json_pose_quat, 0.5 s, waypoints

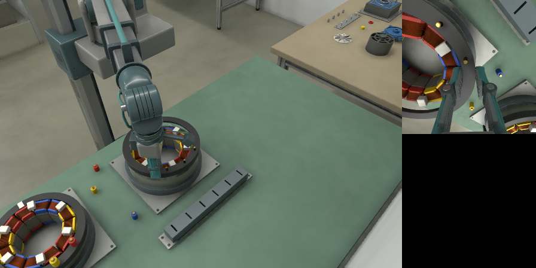R 623 -248 116, 0 0 -100, 70 -71 0, 21. Base. Camera 1066 -492 767, -51 47 -73, 69 73 -1
{"arm": {"position": [0.623, -0.248, 0.116], "rotation": [0.001, 0.925, 0.381, 0.002], "gripper": 0.021}, "base": [0.000, 0.000, 0.000]}

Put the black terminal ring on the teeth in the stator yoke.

{"arm": {"position": [0.621, -0.247, 0.098], "rotation": [0.011, 0.924, 0.381, 0.006], "gripper": 0.000}}
